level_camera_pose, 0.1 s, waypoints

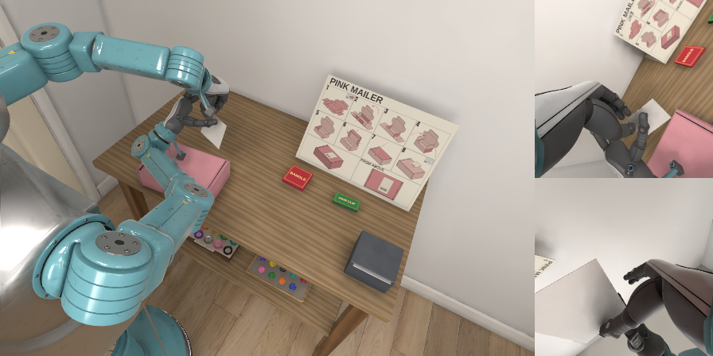R -107 560 727, 92 -39 -7, -12 -43 90, 96, tips 16 -7 123, 21 104 125, 4 106 126. L -108 563 698, -24 95 17, -61 -1 -80, 16, tips 16 -33 123, 21 -63 125, 4 -66 125. Base. Camera 841, 6 76 64, 100 -8 0
R473640432592461493488457590096t500500500i500500500m500500500 L473641425476595517439499420016t500500500i500500500m500500500 B500500500

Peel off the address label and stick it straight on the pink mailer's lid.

Rt501500500i500502499m500499500 L473642425476596517439499420017t499505502i500498501m500501501
